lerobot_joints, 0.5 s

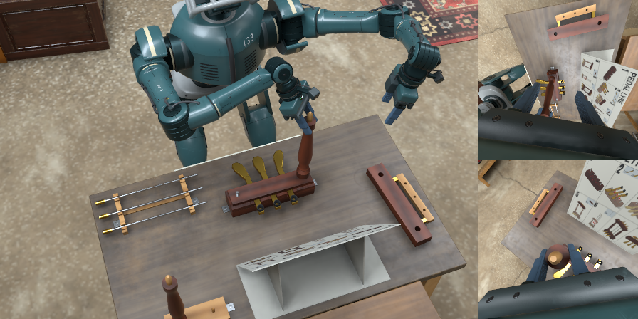R joints 100 1 -79 100 -101 81 52, 386 157 330, 33 36 -87, 75 -66 0, 37. L joints 115 55 -88 73 114 -115 -83, 469 346 417, -8 -24 -97, 94 -34 0, 68. Torso joints 326. Base. Camera 1405 -355 1750, -56 16 -82, 31 95 -2
{"right_j1.pos": 100.0, "right_j2.pos": 0.6, "right_j3.pos": -78.8, "right_j4.pos": 99.6, "right_j5.pos": -101.5, "right_j6.pos": 81.3, "right_j7.pos": 52.4, "right_grip.pos": 34, "left_j1.pos": 115.2, "left_j2.pos": 54.7, "left_j3.pos": -87.9, "left_j4.pos": 72.7, "left_j5.pos": 114.2, "left_j6.pos": -114.7, "left_j7.pos": -82.9, "left_grip.pos": 62, "t1.pos": 325.9, "forward.pos": 0.0, "left.pos": 0.0, "turn_left.pos": 0.0}

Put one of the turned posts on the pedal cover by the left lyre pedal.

{"right_j1.pos": 99.4, "right_j2.pos": 0.5, "right_j3.pos": -79.5, "right_j4.pos": 99.9, "right_j5.pos": -102.2, "right_j6.pos": 80.8, "right_j7.pos": 52.6, "right_grip.pos": 1, "left_j1.pos": 115.2, "left_j2.pos": 54.7, "left_j3.pos": -87.9, "left_j4.pos": 72.6, "left_j5.pos": 114.1, "left_j6.pos": -114.7, "left_j7.pos": -83.1, "left_grip.pos": 62, "t1.pos": 325.9, "forward.pos": 0.0, "left.pos": 0.0, "turn_left.pos": 0.0}
